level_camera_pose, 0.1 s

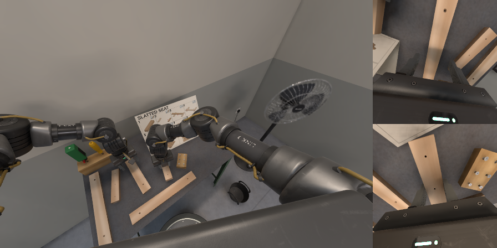R -129 726 314, 0 100 0, 92 0 39, 39. L -316 670 300, 0 100 0, -76 0 -65, 72. Base. Camera 770, 0 74 67, 100 0 0
R468681329500600500592500539039 L421667325500600500424500435072 B500500500

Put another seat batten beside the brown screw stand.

R468684329500600500592500539029
